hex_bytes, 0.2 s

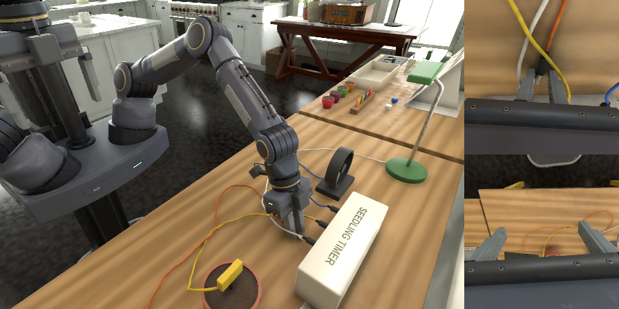R -291 180 408, 0 100 0, 60 0 80, 110. L 134 514 409, 22 94 -26, 76 0 64, 19. Base. Camera 529, -2 58 82, 100 3 0

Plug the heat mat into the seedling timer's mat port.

80080080080080080000087A7FA7D6800800800D29800800800
